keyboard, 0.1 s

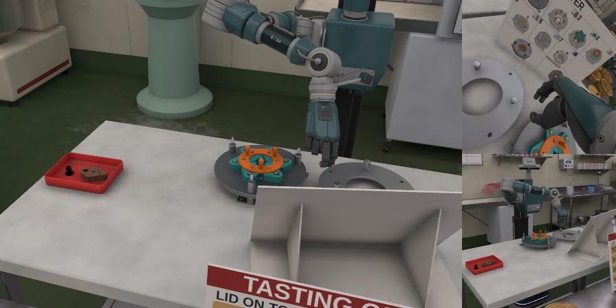R 242 586 950, 2 99 16, -2 16 -99, 28, tips 15 25 124, 24 69 126, 6 69 125, -10 40 65, -21 39 60. Base. Camera 718, 1 52 85, 100 -2 0

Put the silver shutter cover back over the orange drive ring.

> d12 s3 i1 q2 z5 thumb 0 -3 0 index 0 3 -1 middle 0 3 0
